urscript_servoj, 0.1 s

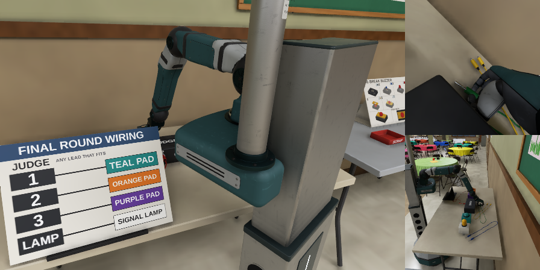R joints 9 76 79 -12 6, 692 -77 -5, 1 7 -100, 97 -24 -1, 0, tips 17 36 105, 18 57 107, 7 44 67. Torso joints 738. Base. Camera -287 526 583, 64 -65 -41, -70 -71 4
servoj([0.1503, 1.3241, 1.3797, -0.2044, 0.1116])
rq_move(255)
set_thumb([0.017, 0.036, 0.105])
set_index([0.018, 0.057, 0.107])
set_middle([0.007, 0.044, 0.067])
set_torso([0.738])
set_base([0.000, 0.000, 0.0000])

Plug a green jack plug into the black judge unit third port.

servoj([0.1516, 1.3254, 1.3814, -0.2092, 0.1114])
set_thumb([0.020, 0.054, 0.096])
set_index([0.022, 0.040, 0.095])
set_middle([0.007, 0.044, 0.065])
set_base([0.000, 0.000, -0.0004])
